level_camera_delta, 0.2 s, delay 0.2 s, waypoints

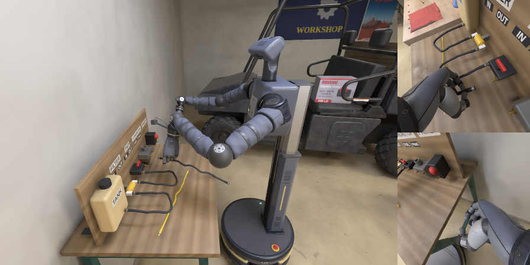R -150 580 1263, 45 64 -62, -88 42 -21, 10, tips 17 29 107, 17 65 108, 7 44 74, -10 40 66, -21 39 60. L -189 552 819, -31 89 33, -2 -35 94, 0, tips 18 -36 107, 19 -54 109, 7 -45 62, -11 -43 56, -22 -42 51. Base. Camera 655, -1 44 90, 100 2 0

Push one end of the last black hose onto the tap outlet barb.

R500499500500499500501t500500500i500501500m500500500r500501499l500500498 L458540500489499492501t504472478i507526477m500499500r501499500l500500500 B500500500
